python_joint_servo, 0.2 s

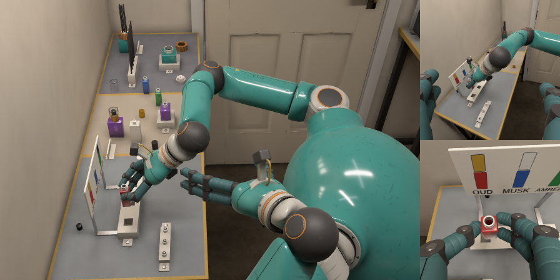R joints 121 35 -66 110 -126 93 -8, 535 88 133, 68 19 -71, 28 -96 2, 16, tips 0 -17 145, 12 16 146, -12 16 146. L joints 80 81 49 138 -57 95 -55, 271 204 373, 64 -69 -33, -76 -62 -17, 126, tips 0 75 145, 12 -74 147, -12 -74 147. Torso joints 359. Base. Camera 164 754 937, 18 -73 -66, -97 -24 0
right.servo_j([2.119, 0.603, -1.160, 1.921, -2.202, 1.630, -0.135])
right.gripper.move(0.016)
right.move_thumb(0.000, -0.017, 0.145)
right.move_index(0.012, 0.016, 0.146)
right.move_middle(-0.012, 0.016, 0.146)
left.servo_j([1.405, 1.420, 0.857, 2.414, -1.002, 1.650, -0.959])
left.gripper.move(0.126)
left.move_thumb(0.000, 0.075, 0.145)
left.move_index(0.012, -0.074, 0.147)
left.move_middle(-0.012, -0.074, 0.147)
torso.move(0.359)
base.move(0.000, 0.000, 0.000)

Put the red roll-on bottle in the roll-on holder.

right.servo_j([2.081, 0.550, -1.210, 1.903, -2.274, 1.606, -0.096])
right.gripper.move(0.001)
right.move_thumb(0.000, -0.004, 0.139)
right.move_index(0.012, 0.005, 0.143)
right.move_middle(-0.012, 0.005, 0.143)
left.servo_j([1.406, 1.421, 0.856, 2.414, -1.002, 1.648, -0.958])
